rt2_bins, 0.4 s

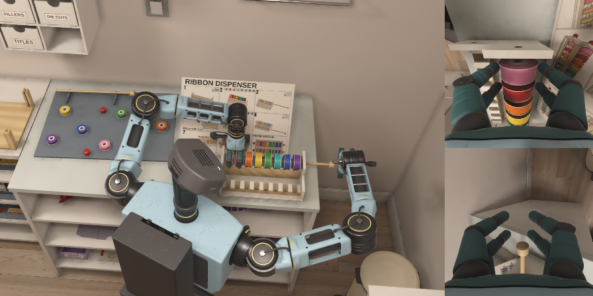R 656 -304 90, 57 15 -81, -74 -34 -58, 29, tips 19 -23 131, 19 23 131, -19 23 131, -19 -22 131. L 482 61 91, 0 0 -100, 91 42 0, 60, tips 19 38 131, 19 -38 131, -19 -38 131, -19 38 131. Base. Camera -566 -425 1544, 57 29 -77, 48 -88 2

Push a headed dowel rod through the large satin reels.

0 123 151 133 136 130 134 187 128 128 128 128 128 128 128 128 128 128 128 128 128 128 128 128 128 128 118 128 128 128 128 128 128 128 128 128 128 128 128 128 128 128
